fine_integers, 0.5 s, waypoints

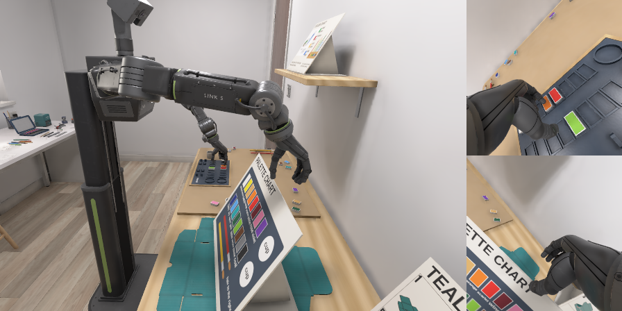R 609 -491 290, -16 1 -99, 97 21 -15, 47, tips 13 9 104, 18 69 105, 3 69 105, -11 69 102, -23 71 91. L 409 170 47, -18 0 -98, -98 -1 18, 28, tips 13 -12 104, 12 -69 106, 5 -36 62, -8 -34 55, -18 -33 50. Base. Camera 477 -1075 563, 0 93 -36, 100 1 3
60900,-49115,29015,-18963,-23395,1433,4663,1261,938,10448,1768,6869,10517,345,6854,10518,-1053,6882,10209,-2305,7081,9150,40881,16974,4665,21380,-21213,-1962,2830,1296,-1157,10398,1237,-6856,10575,497,-3639,6198,-846,-3382,5546,-1804,-3281,5007,0,0,0

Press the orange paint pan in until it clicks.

60905,-49128,29024,-18968,-23397,1434,4647,1248,970,10446,1764,6875,10514,348,6872,10521,-1049,6941,10172,-2275,7033,9139,40850,17836,6040,21949,-20390,-2041,2832,1196,-956,10398,1348,-6445,10568,474,-3662,6162,-850,-3407,5544,-1758,-3289,4922,-9,2,1
